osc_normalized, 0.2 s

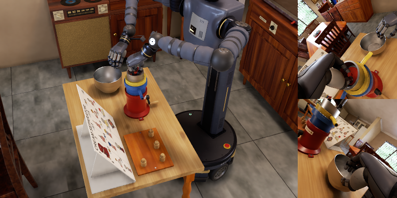R 483 -236 120, 38 22 -90, 78 45 44, 24, tips 15 27 124, 21 66 125, 4 66 125, -12 67 122, -27 69 109. L 530 23 248, -2 -1 -100, -77 64 1, 3, tips 15 -34 125, 16 -59 126, 6 -45 62, -10 -42 56, -22 -42 51. Base. Camera 1229 1145 1228, -43 -62 -66, -82 57 0

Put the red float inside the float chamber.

[0.003, 0.004, -0.112, 0.000, 0.000, 0.000, 0.51, 0.000, 0.000, 0.000, 0.000, 0.000, 0.000, 0.000, 0.000, 0.000, 0.000, 0.000, 0.000, 0.000, 0.000, 0.000, 0.000, 0.000, 0.002, 0.000, 0.000, 0.000, 0.87, 0.000, 0.029, 0.002, 0.000, -0.030, 0.003, 0.000, 0.000, 0.000, 0.000, 0.000, 0.000, 0.000, 0.000, 0.000, 0.000, 0.000, 0.000]
